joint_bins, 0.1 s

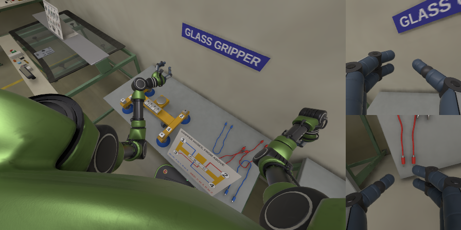R joints 33 35 66 -41 -100 -96, 536 -605 1036, 0 0 -100, 58 82 0, 27, tips 0 -22 145, 12 22 147, -12 22 147. L joints 17 8 112 60 -71 17, 693 260 1265, 100 -8 4, -5 -90 -44, 27, tips 0 22 145, 12 -21 146, -12 -21 146. Torso joints 772. Base. Camera 99 19 1761, 47 16 -87, 31 -95 0

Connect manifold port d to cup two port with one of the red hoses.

128 127 129 128 128 127 56 128 128 128 128 128 128 128 128 128 128 128 129 128 128 128 55 128 128 128 128 128 128 128 128 128 128 140 128 129
